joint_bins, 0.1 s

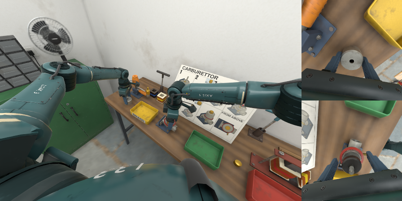R joints 94 4 -111 81 -83 69 -24, 453 39 72, 1 0 -100, -99 -16 -1, 80. L joints 88 42 -115 59 104 -67 -67, 567 369 30, 0 -1 -100, -99 -15 0, 57. Torso joints 412. Base. Camera 108 28 526, 69 25 -68, 33 -94 0

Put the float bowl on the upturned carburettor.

129 128 128 128 128 128 128 185 129 128 128 129 128 128 128 121 128 128 128 128
